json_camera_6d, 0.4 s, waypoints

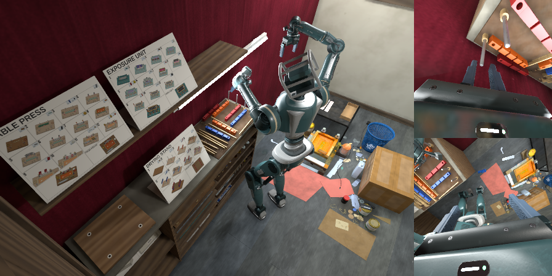R 558 -590 1782, 1 67 74, 84 -41 35, 110. L 201 -391 2074, -45 50 73, -26 72 -65, 28. Base. Camera 1430, -1 -67 -74
{"right": {"position": [0.558, -0.590, 1.782], "rotation": [-0.539, -0.621, 0.569, 0.842, -0.406, 0.354], "gripper": 0.110}, "left": {"position": [0.201, -0.391, 2.074], "rotation": [0.853, 0.484, 0.195, -0.257, 0.716, -0.650], "gripper": 0.028}, "base": [0.000, 0.000, 0.000]}

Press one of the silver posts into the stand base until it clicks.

{"right": {"position": [0.558, -0.590, 1.782], "rotation": [-0.539, -0.621, 0.569, 0.842, -0.406, 0.354], "gripper": 0.110}, "left": {"position": [0.169, -0.360, 2.126], "rotation": [0.855, 0.479, 0.197, -0.255, 0.721, -0.645], "gripper": 0.028}, "base": [0.000, 0.000, 0.000]}
